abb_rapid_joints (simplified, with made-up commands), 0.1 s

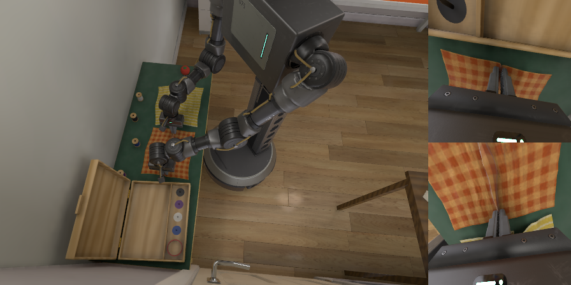R joints 6 -5 -17 85 -16 -86 -17, 440 -87 14, 7 9 -99, 77 -64 0, 2. L joints 32 -9 -20 46 -2 -78 76, 575 90 13, 3 3 -100, 80 -60 0, 6. Torso joints 905. Base. Camera 592 509 1155, -24 -35 -91, -86 51 3
T_ROB_R: MoveAbsJ [6.1,-4.7,-17.2,84.8,-15.9,-86.4,-16.8], v10, fine, tool0;
T_ROB_R: g_MoveTo 2.2;
T_ROB_L: MoveAbsJ [32.0,-9.2,-19.7,46.0,-2.1,-78.1,76.4], v10, fine, tool0;
T_ROB_L: g_MoveTo 6.3;
Set_torso [905.0];
Set_base [0.0,0.0,0.0];

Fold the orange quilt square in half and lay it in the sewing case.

T_ROB_R: MoveAbsJ [5.8,-2.2,-22.2,89.0,-14.2,-87.6,-13.9], v200, fine, tool0;
T_ROB_R: g_MoveTo 4.8;
T_ROB_L: MoveAbsJ [30.0,-8.4,-20.1,52.5,-2.2,-81.6,76.2], v300, fine, tool0;
T_ROB_L: g_MoveTo 7.5;
Set_base [0.1,0.0,0.0];
